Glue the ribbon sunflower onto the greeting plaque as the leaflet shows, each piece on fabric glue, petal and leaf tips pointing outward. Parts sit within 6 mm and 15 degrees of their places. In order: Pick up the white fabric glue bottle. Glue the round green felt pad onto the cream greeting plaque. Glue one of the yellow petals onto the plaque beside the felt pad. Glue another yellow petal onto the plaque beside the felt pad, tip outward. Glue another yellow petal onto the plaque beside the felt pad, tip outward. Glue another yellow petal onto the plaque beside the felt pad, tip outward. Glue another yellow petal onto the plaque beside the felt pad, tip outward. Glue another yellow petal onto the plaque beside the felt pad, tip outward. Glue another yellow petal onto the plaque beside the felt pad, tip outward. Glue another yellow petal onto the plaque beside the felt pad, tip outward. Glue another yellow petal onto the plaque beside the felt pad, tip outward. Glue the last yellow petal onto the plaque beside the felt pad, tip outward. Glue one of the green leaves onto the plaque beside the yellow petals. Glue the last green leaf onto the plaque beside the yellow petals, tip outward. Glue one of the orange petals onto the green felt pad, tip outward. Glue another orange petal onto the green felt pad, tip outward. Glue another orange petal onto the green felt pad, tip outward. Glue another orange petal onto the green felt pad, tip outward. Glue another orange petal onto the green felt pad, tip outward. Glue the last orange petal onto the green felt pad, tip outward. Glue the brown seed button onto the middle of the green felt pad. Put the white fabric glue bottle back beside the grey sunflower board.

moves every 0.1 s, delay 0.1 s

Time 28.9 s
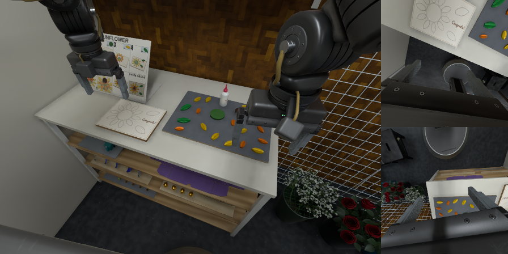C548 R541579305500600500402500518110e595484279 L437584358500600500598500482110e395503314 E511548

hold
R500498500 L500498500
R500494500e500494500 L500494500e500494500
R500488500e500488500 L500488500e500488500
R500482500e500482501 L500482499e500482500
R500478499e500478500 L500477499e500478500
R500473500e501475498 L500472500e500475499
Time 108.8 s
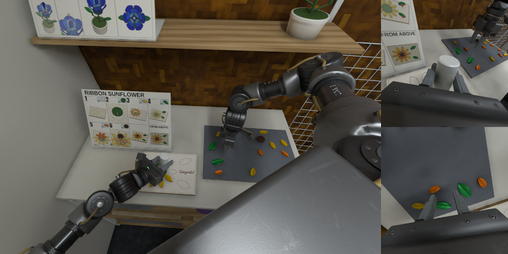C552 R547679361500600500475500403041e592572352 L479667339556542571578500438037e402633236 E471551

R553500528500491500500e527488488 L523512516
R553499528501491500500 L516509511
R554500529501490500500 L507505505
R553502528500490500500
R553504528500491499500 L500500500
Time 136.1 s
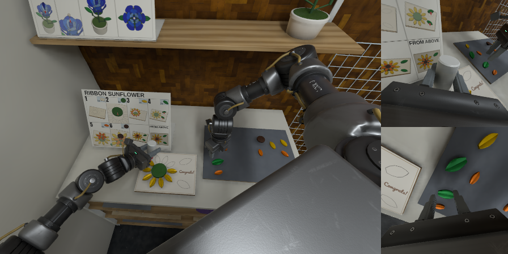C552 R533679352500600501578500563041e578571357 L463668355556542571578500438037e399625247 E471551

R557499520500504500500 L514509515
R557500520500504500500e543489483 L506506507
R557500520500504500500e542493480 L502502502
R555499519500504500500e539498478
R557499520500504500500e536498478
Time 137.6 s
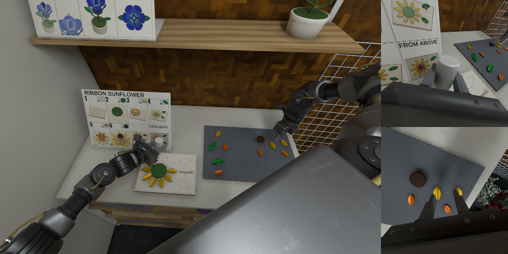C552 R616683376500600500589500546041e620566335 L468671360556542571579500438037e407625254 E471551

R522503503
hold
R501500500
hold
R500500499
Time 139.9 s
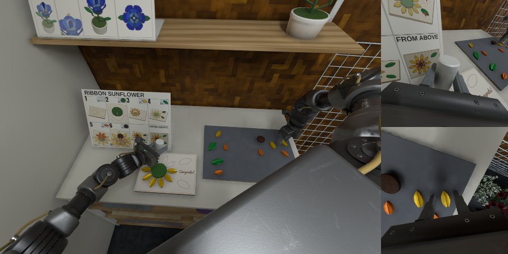C552 R624693377500600500590500543034e617574336 L468675361556542571579500438037e409626255 E471551

hold
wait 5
R499499501
hold
hold
hold
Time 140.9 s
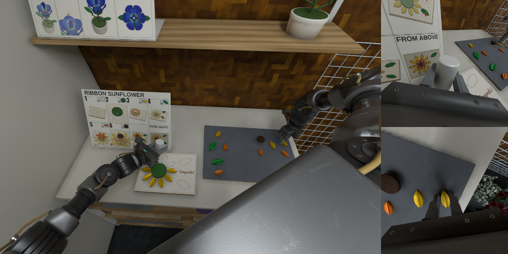C552 R624692377500600500590500543022e617574336 L468675361556542571579500438037e409626255 E471551

R500486499 L499490499
R497472499 L498479497
R483464498500501500500 L490471487e474495487
R465467495 L480473474
R450478493500502500500 L470482463
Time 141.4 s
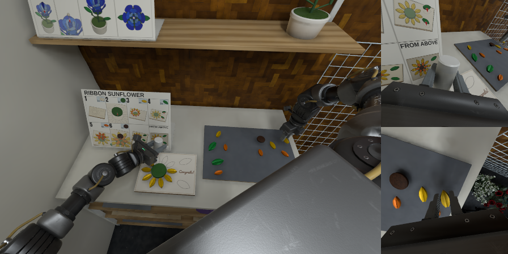C552 R622684377500600501591499543022e621568334 L467669359556543571579500438037e405625253 E471551

R442490491 L467491459
R439499488499502500500 L466497457
R439501486499502500500 L466497457
R441501482500502500500 L466497457
R440501479500502501500 L467498457
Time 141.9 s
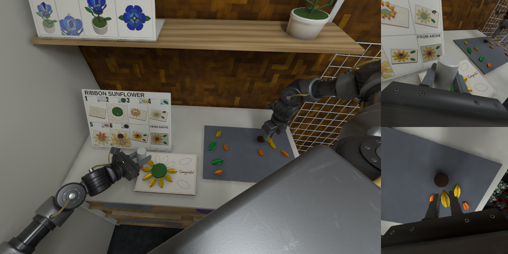C552 R596679372501600500592499540022e620565336 L452664340556543571579500438037e388625234 E471551

R441500478500502501500e481505515 L472498464
R442500477499502500500e476506518 L479499473
R442501476499502500500e471507520 L488499485
R443501476500502500500e468509520
R443501476500502500500
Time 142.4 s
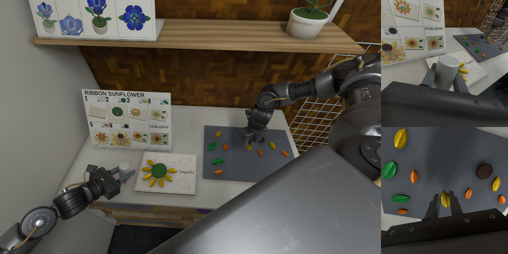C552 R568679362501600500593499537022e609568344 L440663325556542571579500438037e378622218 E471551

R443500476500502500500
R442500476
R442500477499502500500
R442500479499502500500e447511517
R441500481500502500500e443510515
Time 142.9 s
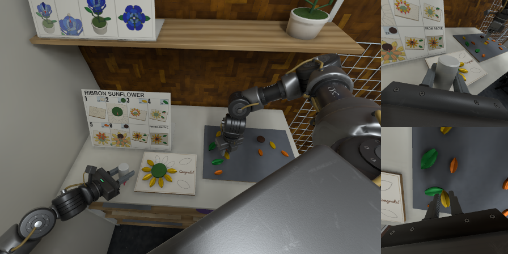C552 R540679350501600500594499534022e590574353 L440663324556542571579500438037e378621218 E471551

R440500484500502500500e440510512
R439500486500502500500e439510508
R439500490500502500500e439509504
R438501493e440508500
R439503498500502501500e441508496
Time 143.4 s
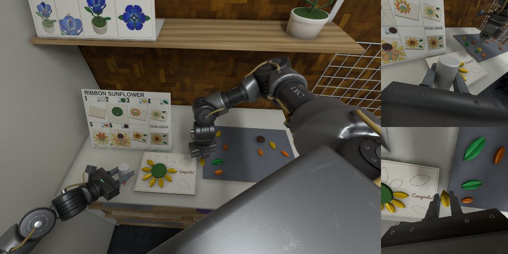C552 R511679343501600500595499530022e561579358 L440663324556542571579500438037e378621218 E471551

R438505502500502501500e442506493
R440506508501502500500
R440507513501502500500
R441510517
R444511519500502501500
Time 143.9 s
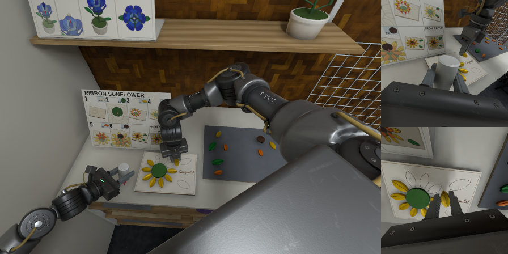C552 R481682345501600500596499527022e532582354 L440664324556542571579500438037e378621218 E471551

R452510518
R462508515501502501500
R479504509
R492502504
hold
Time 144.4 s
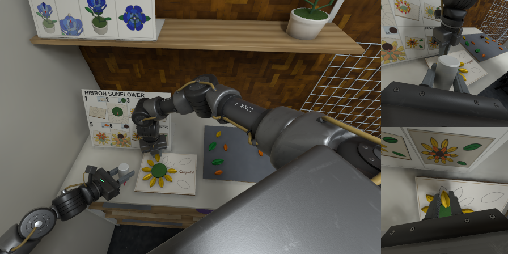C552 R460686352500600500597500525022e512585344 L440664324556542571579500438037e378621218 E471551

hold
hold
hold
R500507500
R500514500
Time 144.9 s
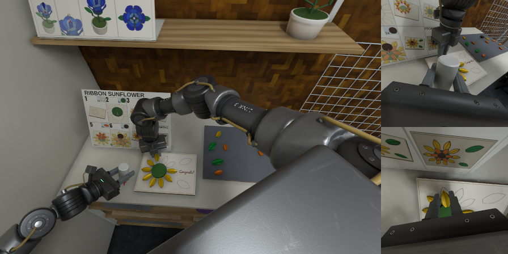C552 R460686352500600501597500525022e511585344 L440664324556542571579500438037e378621218 E471551

R500516500
R500511501
R500506501
R500502500500500500510
R500501500500500500505
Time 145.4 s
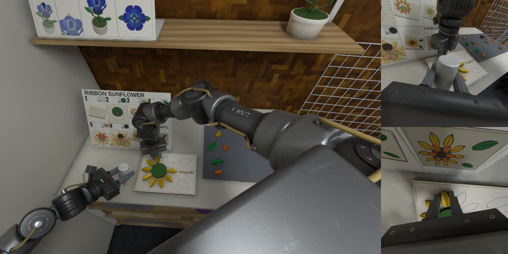C552 R460692353500600500597500525022e510589342 L440664324556542571579500438037e378621218 E471551

hold
hold
R500497500
R500486499
R503474498
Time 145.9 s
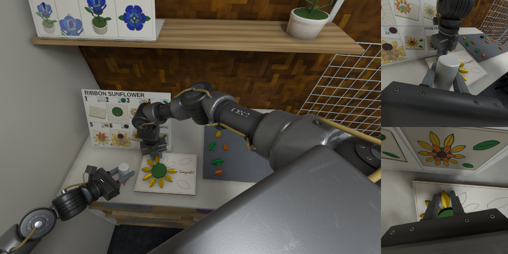C552 R460692352500600500597500525027e510589342 L440664324556542571579500438037e378621217 E471551

R517469493
R533472485500500500514 L501500501
R548482480 L506500504
R554492478e549495520 L512500509
R558499481 L519500516
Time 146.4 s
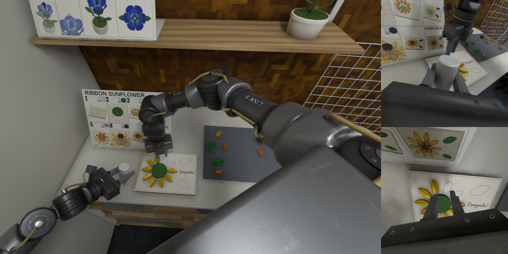C552 R470680348500600501597500525032e524582351 L441664325556542571579500438037e379622218 E471551

R560500485 L524501523
R560501490 L527501526e518505530
R562501495 L529501528
R561500501 L530501528
R561500506 L531501527
